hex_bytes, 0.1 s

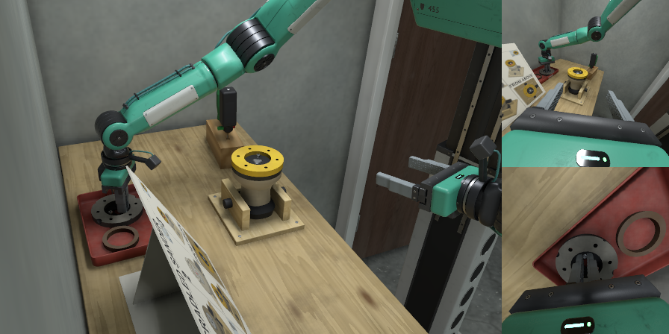R -284 684 913, 0 100 0, -8 0 -100, 8. L 282 418 687, -62 17 77, 78 0 63, 85. Base. Camera 710, 2 52 85, 100 -4 0

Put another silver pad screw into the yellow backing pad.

80E804789800800800FFE7FF7FB8008008008003A3800800800
